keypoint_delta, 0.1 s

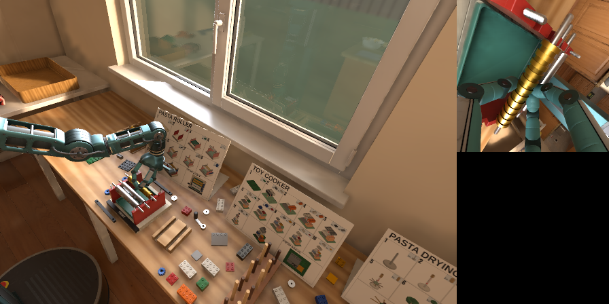R -290 795 684, -44 70 -57, -44 -72 -54, 12, tips 0 -32 152, 5 3 151, -5 3 148. Base. Camera 918, 6 64 76, 99 -10 0

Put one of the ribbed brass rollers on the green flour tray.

R500504500503506504497495496t500532485i469483472m526484476 B500500500
